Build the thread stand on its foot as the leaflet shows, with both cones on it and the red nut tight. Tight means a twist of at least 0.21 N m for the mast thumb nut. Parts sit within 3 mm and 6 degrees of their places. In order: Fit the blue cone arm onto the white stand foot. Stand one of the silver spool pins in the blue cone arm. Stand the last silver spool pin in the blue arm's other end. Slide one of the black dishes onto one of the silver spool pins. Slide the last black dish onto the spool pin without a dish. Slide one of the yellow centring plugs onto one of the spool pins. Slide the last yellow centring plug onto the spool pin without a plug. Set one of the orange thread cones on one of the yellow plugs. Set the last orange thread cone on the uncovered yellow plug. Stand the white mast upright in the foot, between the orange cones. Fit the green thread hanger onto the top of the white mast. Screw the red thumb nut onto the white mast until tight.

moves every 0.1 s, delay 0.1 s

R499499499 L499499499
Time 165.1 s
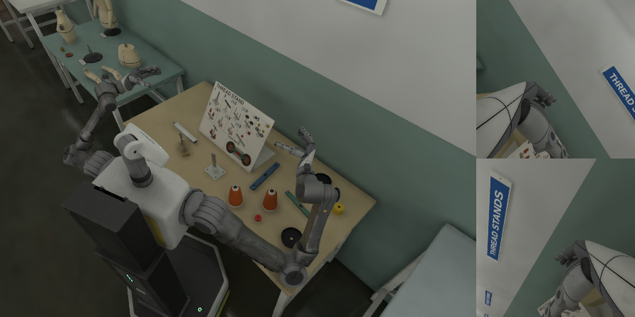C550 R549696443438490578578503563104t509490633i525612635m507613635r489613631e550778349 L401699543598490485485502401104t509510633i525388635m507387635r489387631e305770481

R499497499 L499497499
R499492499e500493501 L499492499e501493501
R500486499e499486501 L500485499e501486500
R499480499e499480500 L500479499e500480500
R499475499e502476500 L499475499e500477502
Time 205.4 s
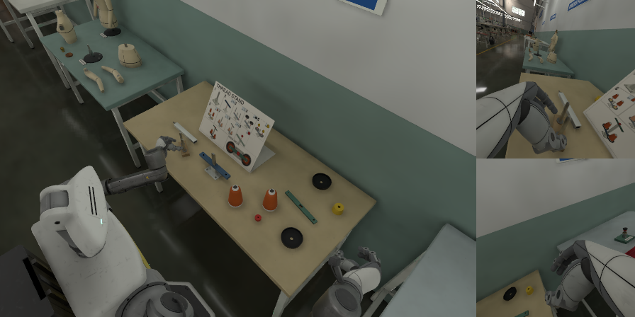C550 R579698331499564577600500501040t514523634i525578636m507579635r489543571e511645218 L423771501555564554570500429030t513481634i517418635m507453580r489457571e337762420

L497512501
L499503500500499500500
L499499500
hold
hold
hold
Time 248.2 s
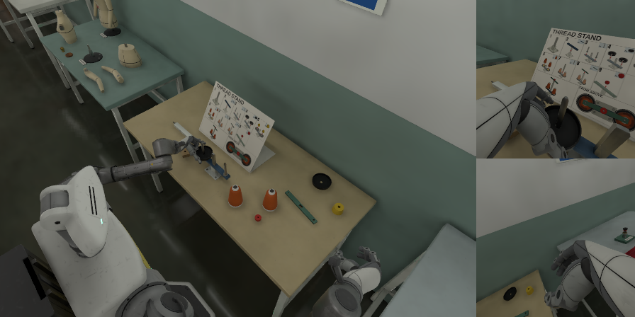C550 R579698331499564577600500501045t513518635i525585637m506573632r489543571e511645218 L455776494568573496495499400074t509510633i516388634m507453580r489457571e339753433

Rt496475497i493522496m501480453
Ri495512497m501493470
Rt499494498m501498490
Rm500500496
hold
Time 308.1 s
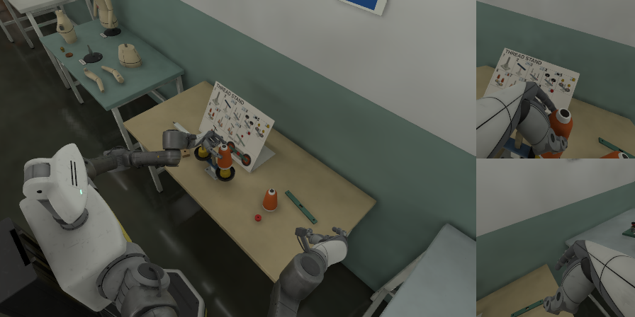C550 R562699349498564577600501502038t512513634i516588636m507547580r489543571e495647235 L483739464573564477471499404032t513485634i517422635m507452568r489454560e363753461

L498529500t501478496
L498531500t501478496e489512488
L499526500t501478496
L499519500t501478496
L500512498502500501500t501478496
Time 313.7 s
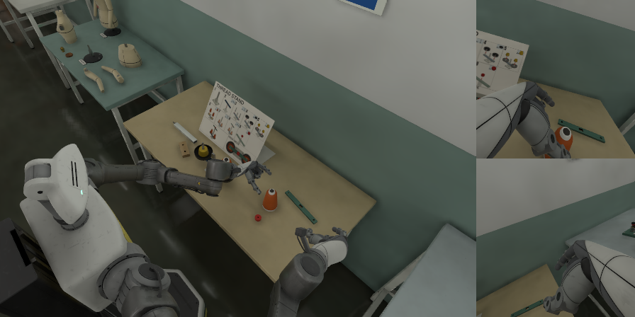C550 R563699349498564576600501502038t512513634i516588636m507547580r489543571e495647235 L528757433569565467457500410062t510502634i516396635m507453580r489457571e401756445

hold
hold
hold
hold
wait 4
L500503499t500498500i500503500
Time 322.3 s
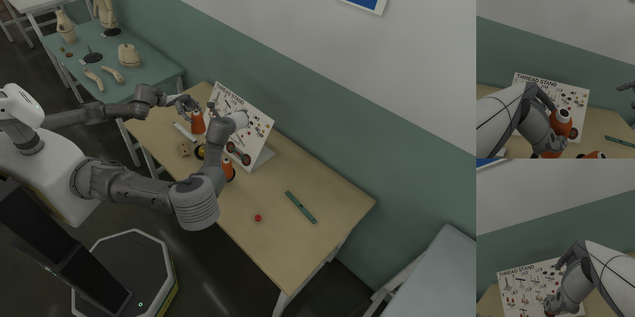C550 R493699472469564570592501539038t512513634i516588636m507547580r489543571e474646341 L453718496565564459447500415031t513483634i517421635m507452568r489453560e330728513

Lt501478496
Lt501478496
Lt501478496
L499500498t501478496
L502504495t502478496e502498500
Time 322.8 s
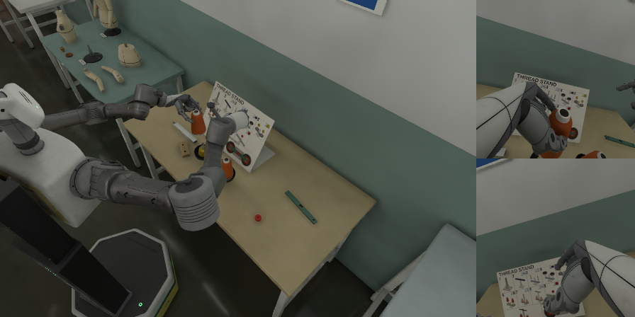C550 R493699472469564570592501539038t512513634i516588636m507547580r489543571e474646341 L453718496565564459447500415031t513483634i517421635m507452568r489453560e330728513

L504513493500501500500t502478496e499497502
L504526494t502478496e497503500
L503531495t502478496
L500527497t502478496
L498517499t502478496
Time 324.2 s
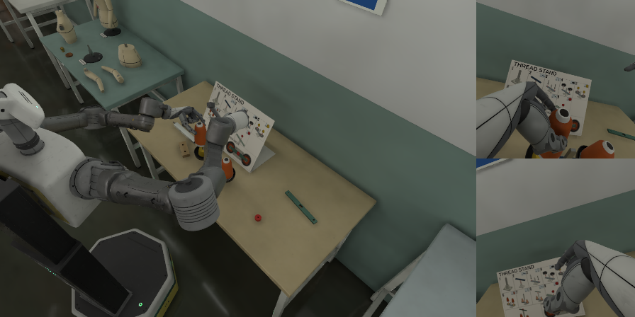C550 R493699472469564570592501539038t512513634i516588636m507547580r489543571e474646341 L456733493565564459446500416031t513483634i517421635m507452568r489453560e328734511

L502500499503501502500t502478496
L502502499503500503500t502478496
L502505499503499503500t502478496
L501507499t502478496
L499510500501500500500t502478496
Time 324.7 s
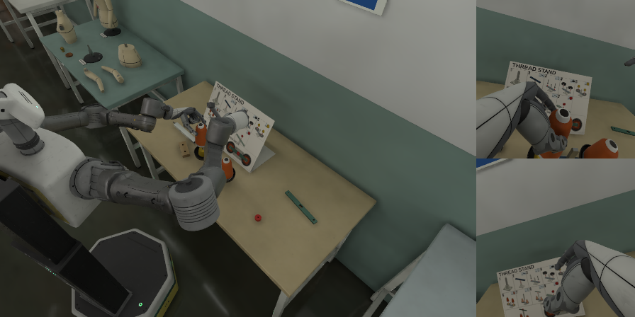C550 R493699472469564570592501539038t512513634i516588636m507547580r489543571e474646341 L457735493562568461446501416031t513483634i517421635m507452568r489453560e330732511

L498515500t502478496
L497522501t502478496e495510496
L497527501t502478496
L497529502t502478496
L497527501t502478496
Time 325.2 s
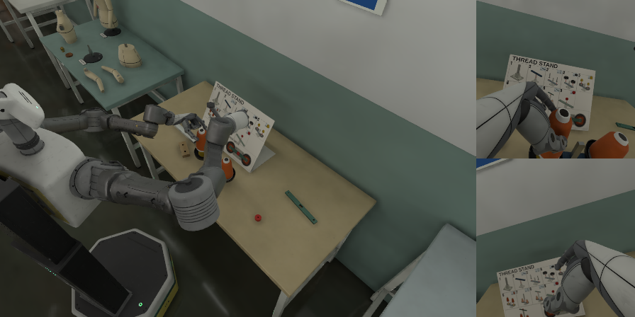C550 R493699472469564570592501539038t512513634i516588636m507547580r489543571e474646341 L457745494562569462446502416031t513483634i517421635m507452568r489453560e328737508

L497521501t502478496
L497514501499500499500t502478496
L496509502497500497500t502478496
L495505503497500497500t502478496
L495503503497500497500t502478496
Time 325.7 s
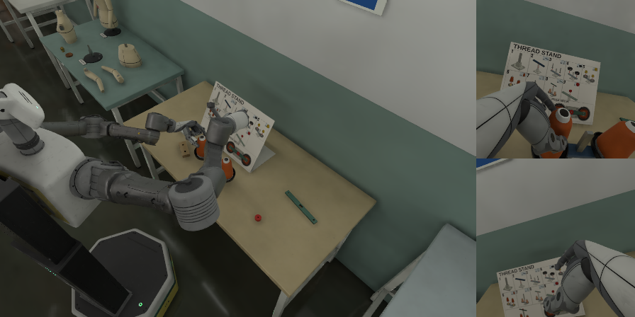C550 R493699472469564570592501539038t512513634i516588636m507547580r489543571e474646341 L456756495563567460446501416031t513483634i517421635m507452568r489453560e324744505

L497501502t502478496e496501501
Lt502478496
L498499500t502478496
Lt502478496
Lt502478496
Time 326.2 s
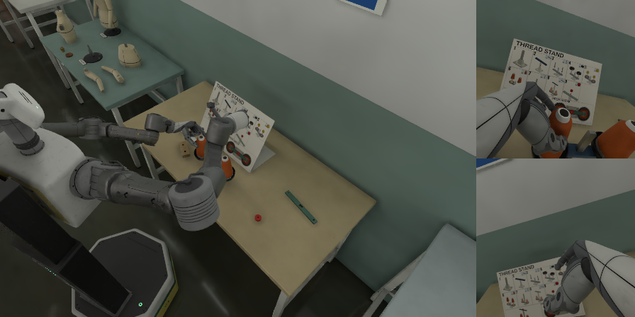C550 R493699472469564570592501539038t512513634i516588636m507547580r489543571e474647341 L455757496564564459446500416031t513483634i517421635m507452568r489453560e322745505

Lt502478496
Lt502478496
Lt502478496
Lt502478496
Lt501488498i501512498
Lt500499500i500501500
Lt500501500i500499500
hold
Lt500501500i500499500
hold
Lt499504500i500496500
Lt499506500i500491500m500501505r500502505
Li500490500m500502508r500501506
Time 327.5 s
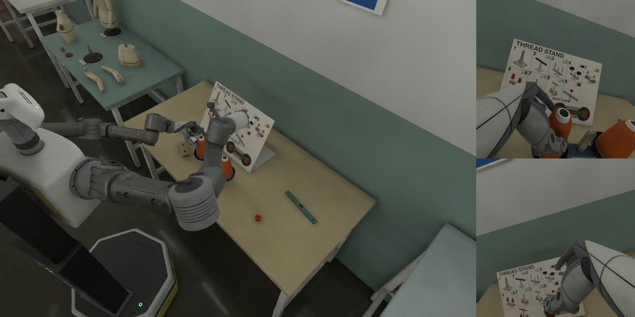C550 R493699472469564570592501539038t512513634i516588636m507547580r489543571e474647341 L455757496564564459446500416036t513486634i517418635m507452568r489453560e322745505

Lt500502500m500502508r500501506
Lm500500507r500501506
hold
Lr500501503
Lm500500501
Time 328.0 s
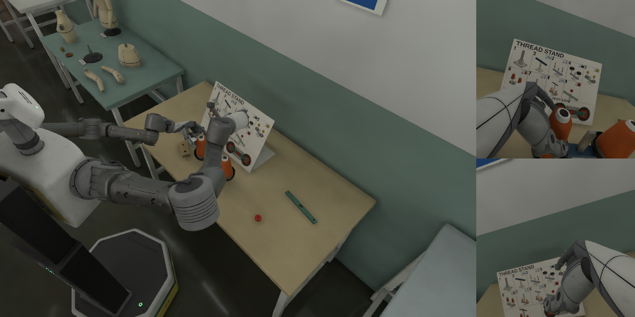C550 R493699472469564570592501539038t512513634i516588636m507547580r489543571e474647341 L455757496564564459446500416044t512491634i517408635m507454578r489456569e322745505

hold
Lr500500501
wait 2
Ri500501500m500500501
Rt499495501i502507501m499500511 Lm500500501
Rt498487501i505516501m498510532
Rt497481499i506520499m499540549
Rt497482498i507516498m500556542
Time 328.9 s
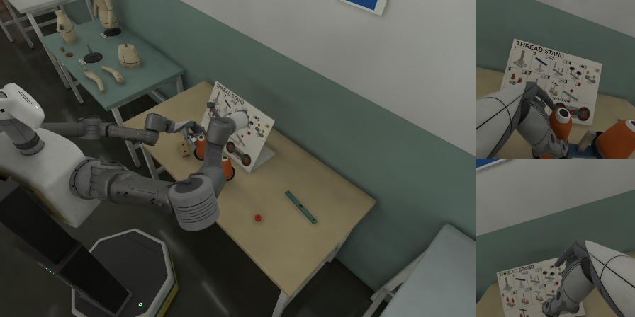C550 R493699472469564570592501539048t511508635i518596637m506547594r489543571e474647341 L455757496564564459446500416044t512491634i517408635m507453580r489456571e322745505

Ri505509498m502547522
Rm502528503
Rm501514500
hold
Rm500504500
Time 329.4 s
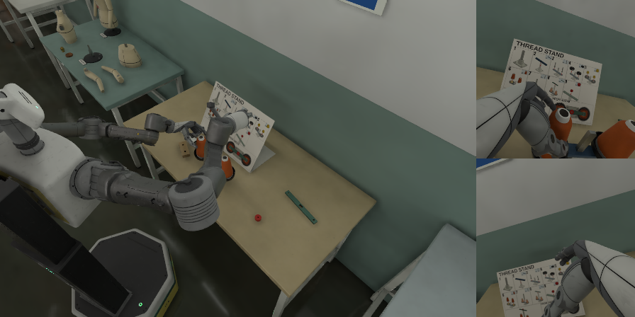C550 R493699472469564570592501539104t509490633i526612634m507610635r489543571e474647341 L455757496564564459446500416044t512491634i517408635m507453581r489456571e322745505

R497500503499500499500t501505501i500494501m500495500 L498498500
R495504512498499498500t501509501i500490501m500491500 L495495502
R491509525496498497500t502511501i500488501m500488500 L491490505
R487515540493498496500t502510500i500489500m500489500 L486486508
R484519550491497494500t502509500i500489500m500489500 L482482511
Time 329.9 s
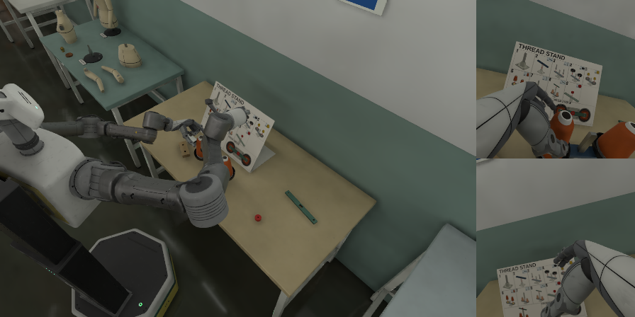C550 R491701478470567567591500541088t510498634i526602636m507603636r489543571e479652346 L453755497565564459446500416044t512491634i517408635m507453581r489456571e321745506

R481521555490496493500t502509500i500489500m500489500e534558568 L480480513
R477523553490496493500t502510500i500496500m500495500 L477478515500499500500
R471526549490496493500t501503500i500496500m500495500 L472475520500496500500e478486516
R467529545490497492500t500503500 L468473526500494500500e475485516
R464532541491497492500i500499500m500498500 L464470531500493500500e472484515
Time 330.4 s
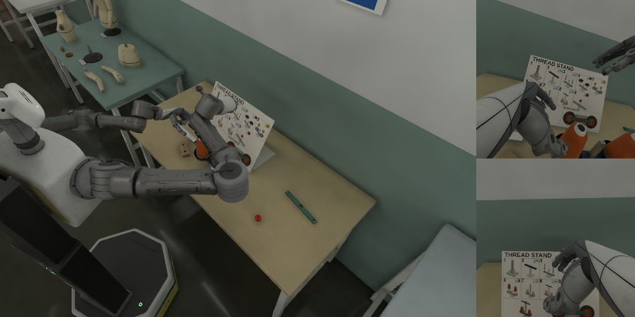C550 R480716507474583550588498548062t512512634i526589636m507590636r489543571e494679379 L440743507566564462450500414044t512491634i517408635m507453581r489456571e311739513

R463535538491496493500t500507499i500497499m500497499r500500499 L462470533500491500500e470484514
R462536536490496493500t500501500i500499500m500499500r500500501 L461470534500491500500e469484513
R462535536490496493500r500500501 L459472533499491500500e467484511
R462534537490496493500t500498500 L455475530500491500500e463485509
R462535537490497493500 L450478527500491500500e459487505
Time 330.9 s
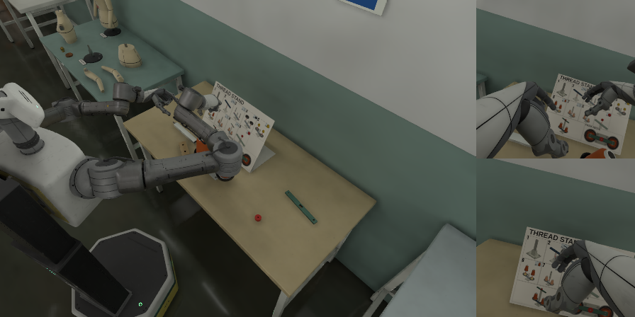C550 R461736527483593531583497555057t513514634i526587635m507587636r489543572e490694414 L420728525572564473465500406044t512491634i517408635m507453581r489456571e294731520

R462535536491496493500r500500499 L447481525500491500500e455488502
R462536534491496493500 L445483523500492500500e452487499
R462539529491496493500 L445484522500492500500e451486496
R462541523491496493500 L445483522500492500500e452485493
R463544515491497493500 L445483522500492500500e452482491
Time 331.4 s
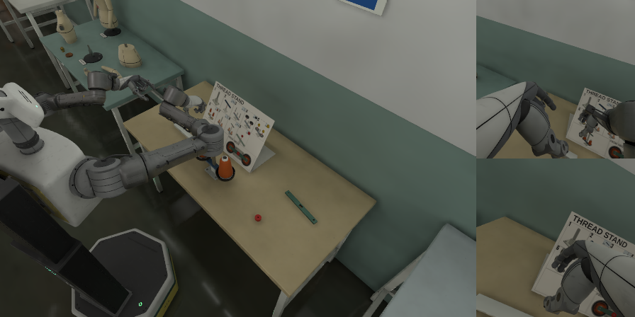C550 R441758545493599512578498562058t513514634i526587636m507587636r489543571e473703444 L391718539576564485480500402044t512491634i517408635m507453581r489456571e269724521

R463546511491497493500 L445483522500491500500e452481488
R464545508491496494500 L446483522500491501500e453479486
R469539506493497495500 L446484522500492501500e455476483
R478528504495498496500 L447484521500492500500e456475480
R487516502 L447483521500491500500
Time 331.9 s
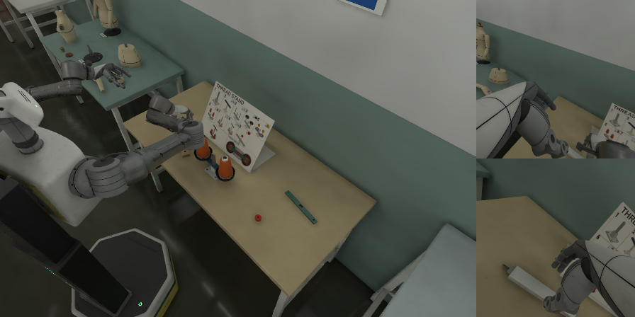C550 R422781550505600495575500567058t513514634i526587636m507587636r489543571e452713461 L361709553577564497496500400044t512491634i517408635m507453581r489456571e242712513

R495506500 L446484519500491501500
R500501499500500500500 L445486515500492501500
L444488510500491500500
L442491505500491500500
L441493502500491500500
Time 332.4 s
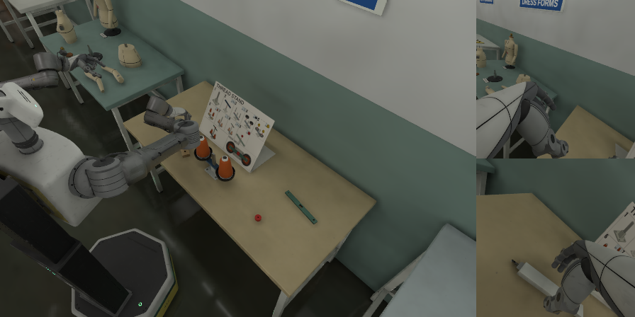C550 R420784551506600493574500567058t513514634i526587636m507587636r489543571e447715463 L330702562577564509513500401044t512491634i517408635m507453581r489456571e219697497

L442493500500491500500e469477456
L444493499500491501500e476495461
Re498500501 L452495499500492501500e483510469
L465496499500494500500
L479498499
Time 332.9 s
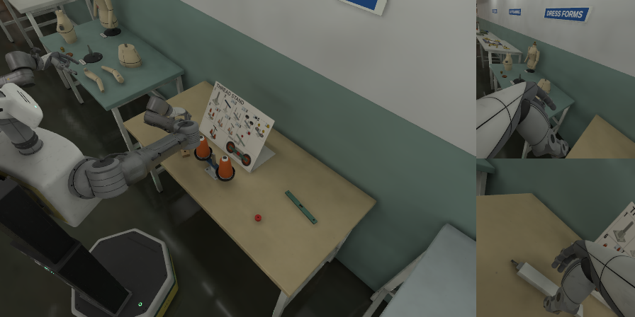C550 R420784550506600494574500567058t513514634i526587636m507587636r489543571e448715463 L302699563574564520527500404044t512491634i517408635m507453581r489456571e204689475

L491499499
L498499499500499501500
hold
L501499498
hold
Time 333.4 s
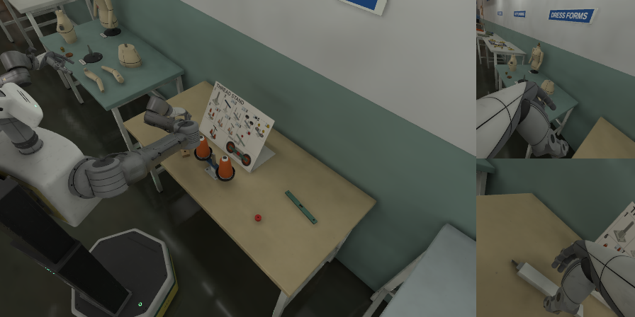C550 R420784551506600494574500567058t513514634i526587636m507587636r489543571e448715463 L298699564573564522529500404044t512491634i517408635m507453581r489456571e202692472

hold
R501498498 L502499497
hold
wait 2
R502503498t500502500i500498500m500498500
R503507497500499500500t501505500i500495500m500495500
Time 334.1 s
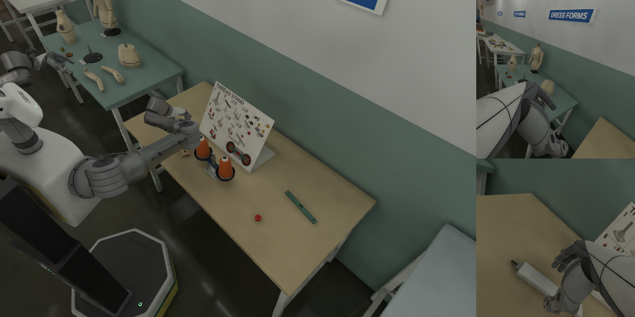C550 R420784550506600494574500567058t513514634i526587636m507587636r489543571e448715463 L298699563573564522529500404044t512491634i517408635m507453581r489456571e202692472

R503511497i500495500m500495500
R503514497t501504500i500495500m500495500
R502513497t501504500i500495500m500495500
R501509498i500495500m500494500
R501504499t501503501i500494500m500494500
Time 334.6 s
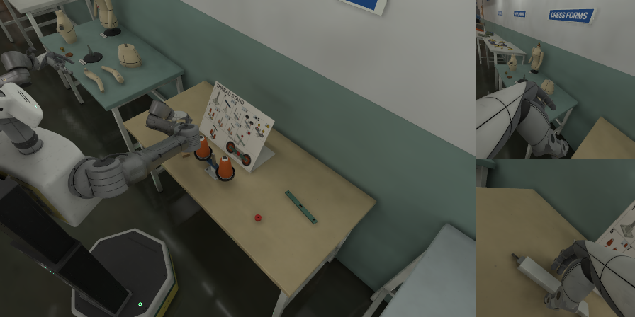C550 R422790549506600493573500568045t513519634i526580636m507580636r489543571e448718461 L298699563573564522529500404044t512491634i517408635m507453581r489456571e202692472

Rt501503501i500494500m500494500
Rt501504500i500494500m500494500
R500499498t501506500i500494500m500494500
Rt501506500i500494500m500494500
Rt501505500i500494500m500494500
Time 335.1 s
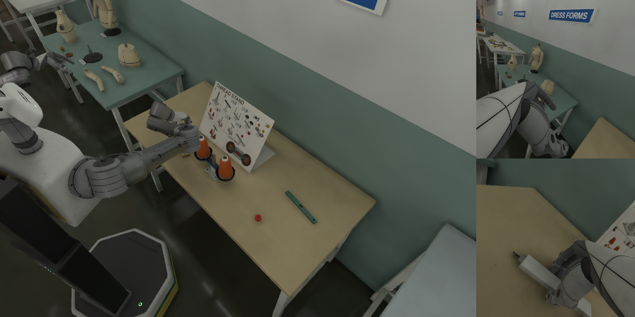C550 R422791549506600493573500568032t514524634i526572636m507572636r489543571e447719461 L298699563573564522529500404044t512491634i517408635m507453581r489456571e202692472

Rt501505500i500494500m500500499
Rt501507498i500497499m500497498
Rt502521494i498491497m499491496r500501498
Rt504532488i497485494m499485494r500500497
Rt504535486i497482493m499483493r500500497
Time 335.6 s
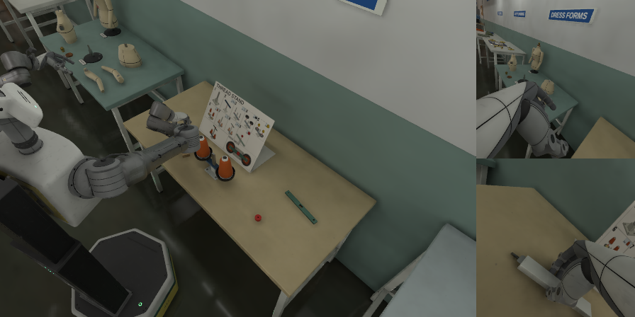C550 R422791549506600493573500568022t515530634i526567636m507568635r489544571e447719461 L298699563573564522529500404044t512491634i517408635m507453581r489456571e202692472

Rt504535486i497481493m499483492r500500497
Rt504534486r500500497
Rt503534486r500500497
Rt503534486r500501497
Rt503534486r500501497
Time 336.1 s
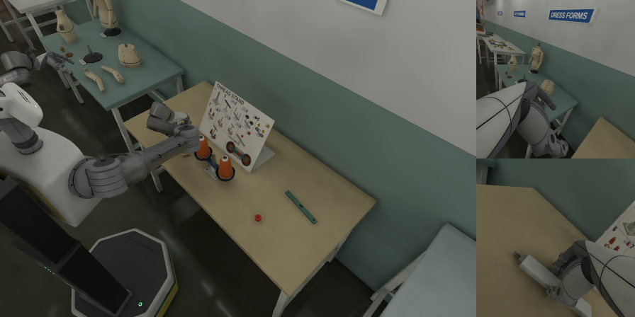C550 R422791549506600493573500568020t515531634i525567636m505567635r489544566e447719461 L298699563573564522529500404044t512491634i517408635m507453581r489456571e202692472

R501498499t503534486r500501497
R501495499t503534486r500501497
R500490499t503534486
R501482498t503534486r500501499e504489502
R503474498501501501500t502534486r500501499e508485501
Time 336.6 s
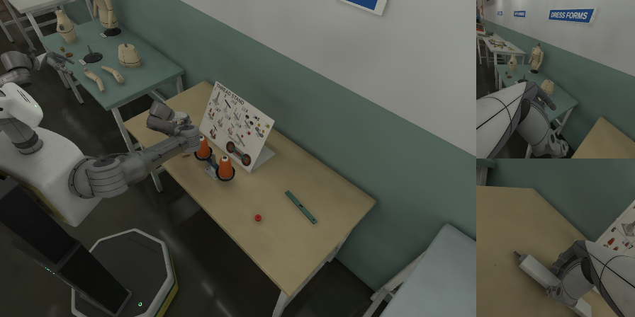C550 R422790549506600494573500568020t515531634i525567636m505567635r489545561e448718461 L298699563573564522529500404044t512491634i517408635m507453581r489456571e202692472

R508466495504504503500t502534486e516485495
R515460492507507505500t502534486e523487488 L501498498
R524456487511510506500t502534486e531487480
R529453484514513508500t502534486e534488475
R531451484515515509500t502534486e533489472
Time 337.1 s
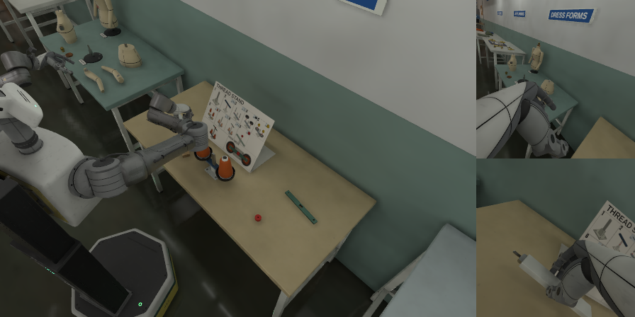C550 R428771547500600504580498560020t515531634i525567636m505567635r489546560e459711456 L298699563573564522529500404044t512491634i517408635m507453581r489456571e202692472

R532451484514515509500t501534486e529490472
R531452483514515509500t501534486e526491472
R531451483515515509500t501534486e523492473
R531452483515515509500t501534487e521492473
R531452483515515508500t501534487e519490474
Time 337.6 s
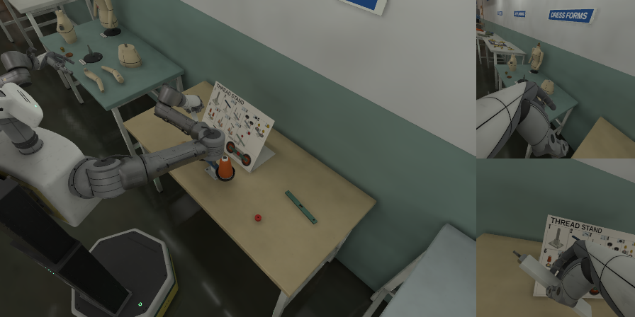C550 R442748540489595530592498538020t515531634i525567636m505567635r489546560e476705440 L298699563573564522529500404044t512491634i517408635m507453581r489456571e202692472

R531452484515515508500t501534486e517489475
R530453484515515509500t500534486e514489478
R528455484514515509500t500534486
R526459486513513507500t500534487
R520469489510510505500t500534487
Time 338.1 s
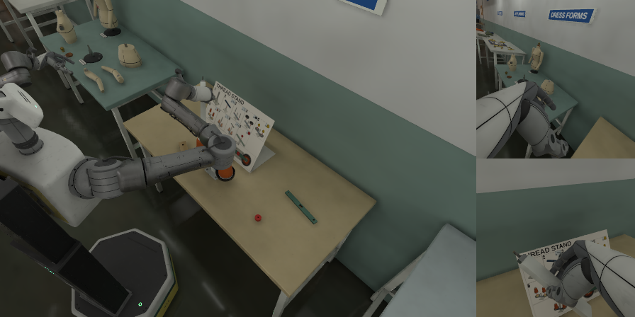C550 R460719532488578561599509509020t515531634i525567636m505567635r489546560e485700426 L298699563573564522529500404044t512491634i517408635m507453581r489456571e202692472

R513479493506507504500t500534487
R506489496503503502500t500534486
Rt499534486
Rt499534487
Rt499534487
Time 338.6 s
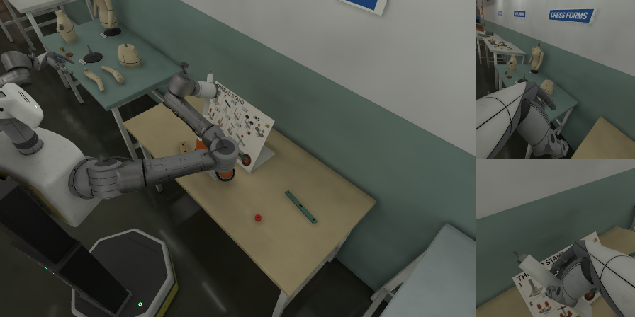C550 R466709530490570570599514500020t515531634i525567636m505567635r489546560e487699421 L298699563573564522529500404044t512491634i517408635m507453581r489456571e202692472

Rt499534487 L500499498
Rt499534487m501483493 B501505497
Rt499534487 B503514492
Rt499534487 B505524486
Rt499534486 B506534481
Rt499534486i498482493m498484492 B508543475
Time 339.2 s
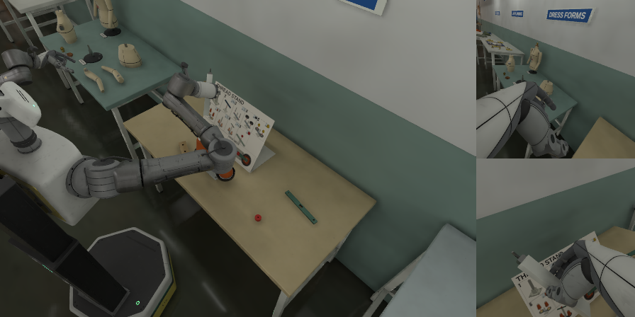C550 R466710530492570571599514497020t515531634i525566636m508567635r489546560e483699421 L299698567574564521527500404044t512491634i517408635m507453581r489456571e200692479

Rt499534486 B510549471
Rt498534486 B512555467
Rt498534486 B513561464
Rt498534486m499483492 B514564462
Rt499534486 B515566461
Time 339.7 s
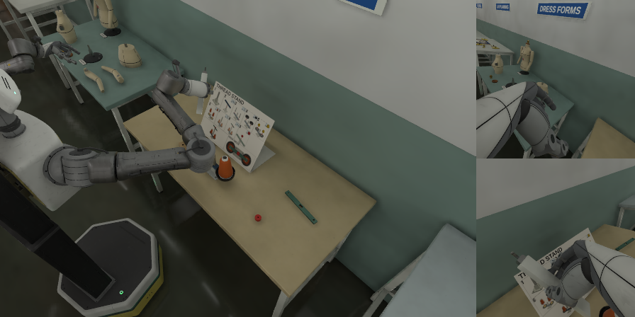C550 R458710532500570571598514486020t515531634i526566636m507567635r489546560e463699422 L296699588576564512516500401044t512491634i517408635m507453581r489456571e188692511

Rt499534486 B515567461
Rt499534486 B514566461
Rt499534486 B513564462
Rt499534486 B513559465
Rt499534486 B512554468
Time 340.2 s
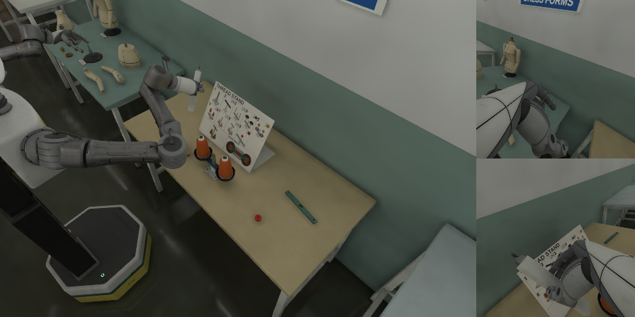C550 R449710536510570570595514473020t515530634i527566636m509567635r489546560e438699426 L297699613577564502503500400044t512491634i517408635m507453581r489456571e179692555

Rt499534486 B510547472
Rt499534486 B508539477
Rt499534486 B506531482
Rt499534486 B504522487
Rt499534486 B502511493
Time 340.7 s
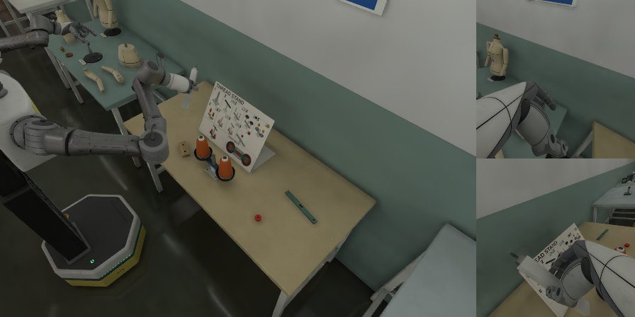C550 R443710540517570569592514463020t515530634i527566635m509567635r489546560e422699431 L300699633576564493491500400044t512491634i517408635m507453581r489456571e177692584

Rt499534486
Rt499534486
Rt499534486
Rt500534486m497483492
Rt500534487
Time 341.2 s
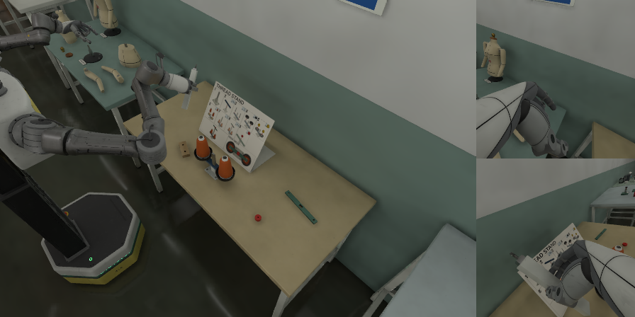C550 R443710539518570569591514462020t515530634i527566635m509567635r489546560e421699431 L301699634576564492490500400044t512491634i517408635m507453581r489456571e177692588

Rt500534487
Rt500534487
Rt500534487
Rt500534487
Rt500534487
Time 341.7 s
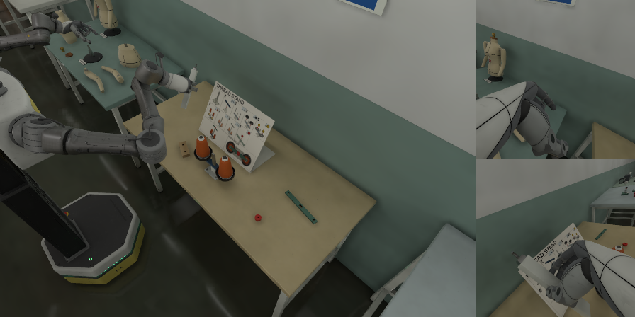C550 R443710540518570569591514462020t515530634i526566636m506567635r489546560e420699432 L301699635576564492490500400044t512491634i517408635m507453581r489456571e177692588

R501495496500501499500t500534487
R503487491498502496500t500534487
R507475483496504492500t500534487
R512463475495506487500t500534487
R515455469494508484500t500534487e502472492
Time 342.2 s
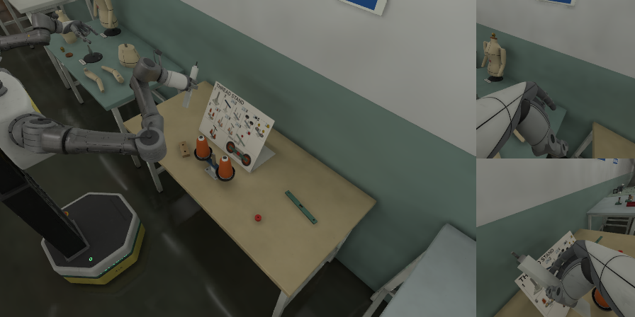C550 R446702535527571565590504457020t515530634i526566636m506566635r489546560e421695431 L301699635576564492490500400044t512491634i517408635m507453581r489456571e177692588

R517452466493509483500t500534487
R516462465495508484500t499534487
R515480464500507486500t499534487
R515505461507507488500t499534487e495507464
R515529459514506491500t499534487e491519453
